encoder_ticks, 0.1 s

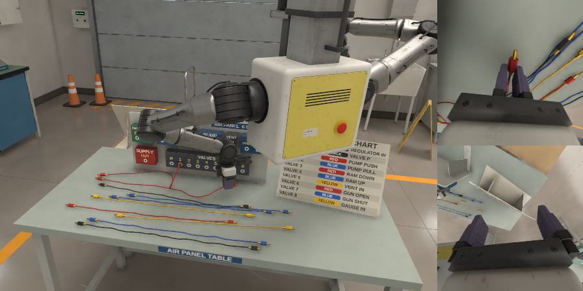R joints 8 114 8 127 119 -88 37, 326 -402 526, 0 0 -100, 0 -100 0, 94. L joints 65 29 -115 114 52 -64 -5, 324 84 63, -1 -7 -100, -98 22 0, 13. Torso joints 524. Base. Camera -764 652 828, 82 -39 -43, -42 -91 3
2141,3347,2142,3492,3404,1042,2464,94,2786,2377,735,3346,2640,1317,1995,13,524,0,0,2048

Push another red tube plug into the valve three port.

2141,3349,2144,3491,3406,1041,2464,94,2794,2412,749,3344,2654,1323,2054,0,523,0,0,2048
